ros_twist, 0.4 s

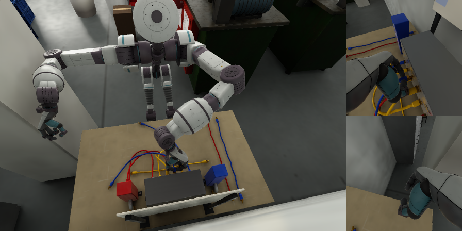R 548 -625 206, 50 35 -79, -1 -91 -41, 16, tips 24 33 133, 25 84 135, 9 54 93. L 821 -19 137, 33 -33 -88, -2 -94 35, 2, tips 25 -41 133, 28 -71 135, 9 -56 77. Base. Camera 1073 -98 1069, -54 13 -83, 19 98 3

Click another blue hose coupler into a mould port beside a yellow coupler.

right_twist: {linear: {x: 0.000, y: 0.000, z: 0.000}, angular: {x: 0.00, y: 0.00, z: 0.00}}
right_gripper: {position: 0.016}
right_thumb: {thumb_x: 0.000, thumb_y: 0.000, thumb_z: 0.000}
right_index: {index_x: 0.000, index_y: 0.000, index_z: 0.000}
right_middle: {middle_x: 0.000, middle_y: 0.000, middle_z: 0.000}
left_twist: {linear: {x: -0.005, y: 0.006, z: -0.003}, angular: {x: 0.00, y: 0.00, z: 0.00}}
left_gripper: {position: 0.000}
left_thumb: {thumb_x: 0.002, thumb_y: -0.020, thumb_z: -0.010}
left_index: {index_x: 0.003, index_y: 0.012, index_z: -0.008}
left_middle: {middle_x: 0.000, middle_y: 0.000, middle_z: 0.003}
cmd_vel: {linear: {x: 0.000, y: 0.000}, angular: {z: 0.000}}
